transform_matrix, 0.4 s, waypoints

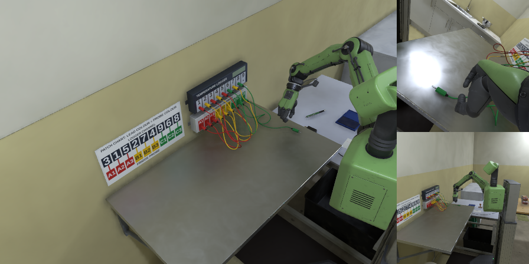R 450 -377 49, -4 6 -100, 7 100 6, 9, tips 18 30 107, 18 65 108, 6 44 74, -10 40 66. Base. Camera 25 794 1030, 48 -59 -65, -81 -57 -8
matrix: -0.997 0.069 -0.042 0.450 0.066 0.996 0.062 -0.377 0.047 0.059 -0.997 0.049; gripper: 0.009; thumb: 0.018 0.030 0.107; index: 0.018 0.065 0.108; middle: 0.006 0.044 0.074; ring: -0.010 0.040 0.066
base: 0.000 0.000 0.000

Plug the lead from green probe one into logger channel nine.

matrix: -0.962 0.076 -0.264 0.414 0.072 0.997 0.026 -0.374 0.265 0.006 -0.964 0.004; index: 0.018 0.064 0.108
base: 0.000 0.000 0.001
